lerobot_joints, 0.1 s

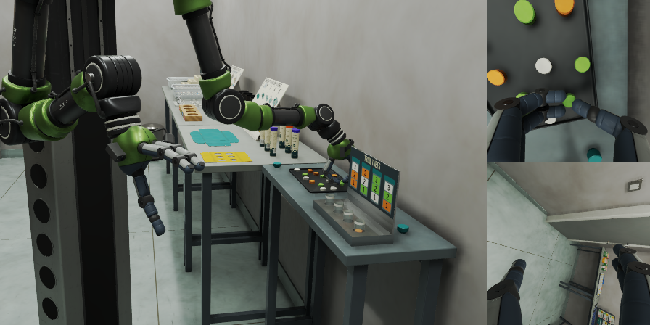R joints 9 -25 141 0 -99 0, 429 -273 230, 83 -13 -54, 53 -8 84, 126, tips 0 -75 146, 12 74 147, -12 74 147. L joints 57 11 76 29 -52 136, 402 634 16, 6 3 -100, 91 40 7, 7, tips 0 13 129, 12 -12 130, -12 -11 131. Torso joints 767. Base. Camera 894 -847 484, -49 83 -26, 86 51 3
{"right_j1.pos": 8.7, "right_j2.pos": -24.8, "right_j3.pos": 140.9, "right_j4.pos": -0.1, "right_j5.pos": -98.6, "right_j6.pos": 0.0, "right_grip.pos": 100, "right_thumb_x.pos": 0.0, "right_thumb_y.pos": -74.9, "right_thumb_z.pos": 145.6, "right_index_x.pos": 11.5, "right_index_y.pos": 73.7, "right_index_z.pos": 146.7, "right_middle_x.pos": -11.5, "right_middle_y.pos": 73.7, "right_middle_z.pos": 146.7, "left_j1.pos": 57.2, "left_j2.pos": 10.9, "left_j3.pos": 76.4, "left_j4.pos": 28.8, "left_j5.pos": -52.0, "left_j6.pos": 135.9, "left_grip.pos": 6, "left_thumb_x.pos": 0.0, "left_thumb_y.pos": 12.8, "left_thumb_z.pos": 129.0, "left_index_x.pos": 11.5, "left_index_y.pos": -12.0, "left_index_z.pos": 130.4, "left_middle_x.pos": -11.5, "left_middle_y.pos": -10.9, "left_middle_z.pos": 130.9, "t1.pos": 767.5, "forward.pos": 0.0, "left.pos": 0.0, "turn_left.pos": 0.0}

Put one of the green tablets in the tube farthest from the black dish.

{"right_j1.pos": 8.8, "right_j2.pos": -24.8, "right_j3.pos": 140.9, "right_j4.pos": -0.1, "right_j5.pos": -98.6, "right_j6.pos": -0.1, "right_grip.pos": 100, "right_thumb_x.pos": 0.0, "right_thumb_y.pos": -74.8, "right_thumb_z.pos": 145.6, "right_index_x.pos": 11.5, "right_index_y.pos": 73.6, "right_index_z.pos": 146.8, "right_middle_x.pos": -11.5, "right_middle_y.pos": 73.6, "right_middle_z.pos": 146.8, "left_j1.pos": 55.6, "left_j2.pos": 6.4, "left_j3.pos": 85.4, "left_j4.pos": 28.2, "left_j5.pos": -56.1, "left_j6.pos": 138.2, "left_grip.pos": 3, "left_thumb_x.pos": 0.0, "left_thumb_y.pos": 10.8, "left_thumb_z.pos": 128.1, "left_index_x.pos": 11.5, "left_index_y.pos": -10.7, "left_index_z.pos": 129.7, "left_middle_x.pos": -11.5, "left_middle_y.pos": -8.9, "left_middle_z.pos": 130.1, "t1.pos": 767.5, "forward.pos": 0.0, "left.pos": -0.2, "turn_left.pos": 0.0}
